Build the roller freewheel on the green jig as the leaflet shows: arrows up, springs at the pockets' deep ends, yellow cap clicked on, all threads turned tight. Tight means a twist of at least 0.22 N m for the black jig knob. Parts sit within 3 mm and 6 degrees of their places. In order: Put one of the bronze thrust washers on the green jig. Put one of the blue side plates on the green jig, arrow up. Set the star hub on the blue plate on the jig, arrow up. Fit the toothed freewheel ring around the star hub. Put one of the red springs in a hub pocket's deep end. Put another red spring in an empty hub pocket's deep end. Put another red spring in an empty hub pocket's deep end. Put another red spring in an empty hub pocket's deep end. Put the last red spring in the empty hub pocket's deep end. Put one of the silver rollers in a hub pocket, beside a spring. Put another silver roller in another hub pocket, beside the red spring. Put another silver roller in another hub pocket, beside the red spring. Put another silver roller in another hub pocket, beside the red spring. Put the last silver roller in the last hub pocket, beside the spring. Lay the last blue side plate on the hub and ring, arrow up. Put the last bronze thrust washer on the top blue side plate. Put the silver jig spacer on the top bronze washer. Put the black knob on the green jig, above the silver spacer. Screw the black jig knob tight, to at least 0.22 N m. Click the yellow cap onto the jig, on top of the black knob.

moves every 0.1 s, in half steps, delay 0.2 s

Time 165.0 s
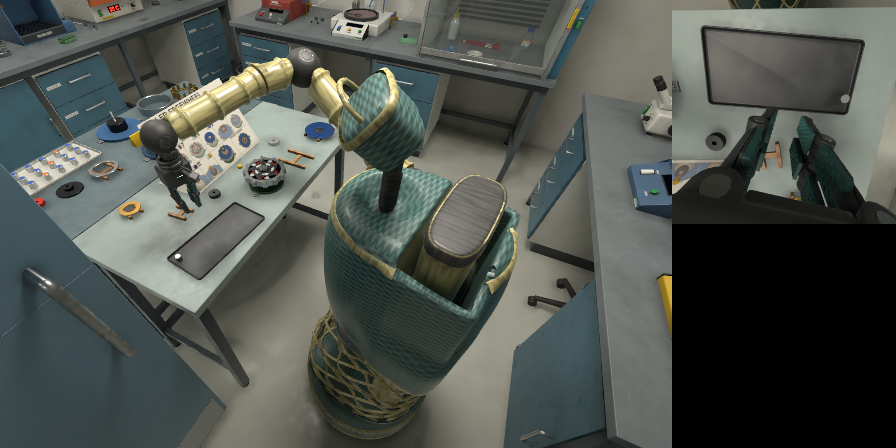C547 R391677432501600500430501428028e479605514

R459556432499508503500e448526443
R469556447498506501500e458528456
R482544470500504500500e473522474
R491532488e486516490
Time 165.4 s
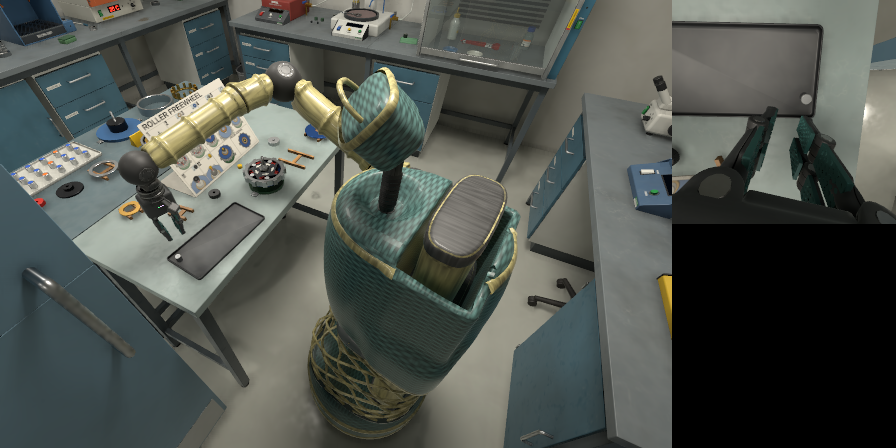C547 R381688414500600500426500433028e465610499

R497518497e496508500
hold
R500500500
hold
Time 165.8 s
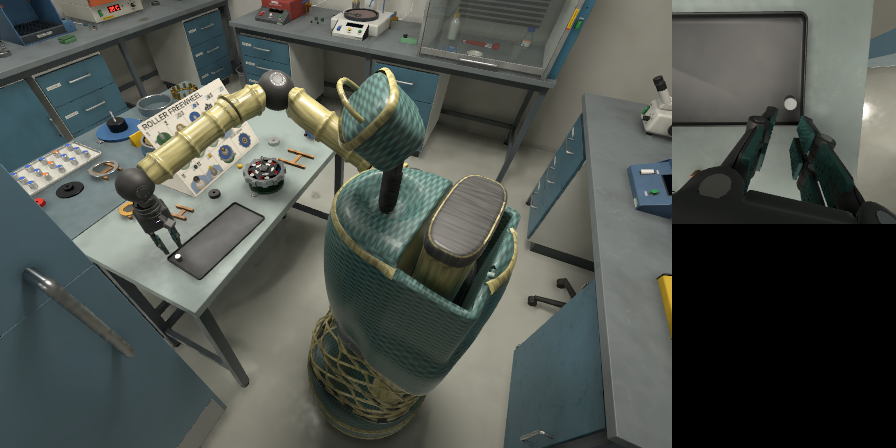C547 R378696410501600500425501434028e461614495

hold
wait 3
R501500502
hold
hold
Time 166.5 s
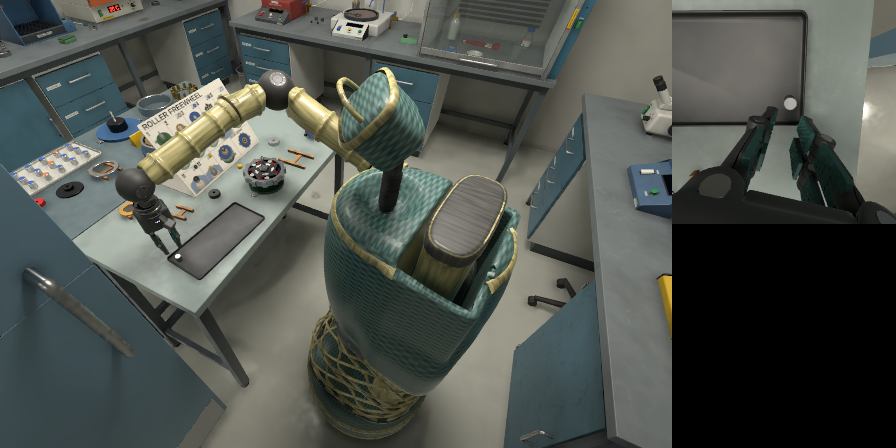C547 R378696410500600500425500434028e461614495

hold
R507514491
R513526484
R510530488
R504526494e495514504
